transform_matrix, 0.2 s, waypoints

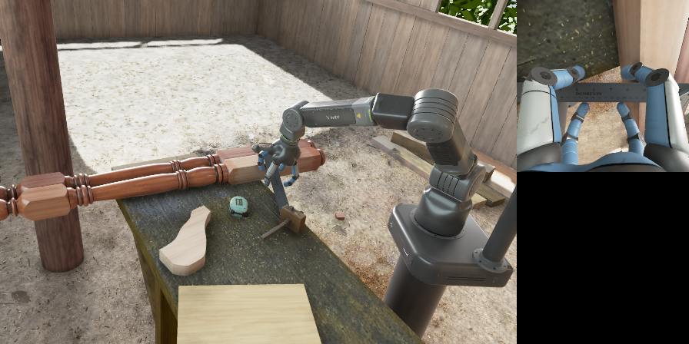R 516 -164 874, 12 -25 -96, -56 -82 15, 76, tips 0 -47 146, 46 0 147, 0 46 147, -46 0 147. Camera 725 1014 1592, -11 -85 -51, -99 6 12
matrix: 0.822 -0.556 0.122 0.516 -0.515 -0.818 -0.255 -0.164 0.242 0.147 -0.959 0.874; gripper: 0.076; thumb: 0.000 -0.047 0.146; index: 0.046 0.000 0.147; middle: 0.000 0.046 0.147; ring: -0.046 0.000 0.147

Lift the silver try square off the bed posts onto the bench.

matrix: 0.819 -0.560 0.124 0.516 -0.521 -0.816 -0.249 -0.164 0.241 0.139 -0.960 0.874; gripper: 0.064; thumb: 0.000 -0.039 0.147; index: 0.037 0.000 0.147; middle: 0.000 0.037 0.147; ring: -0.037 0.000 0.147
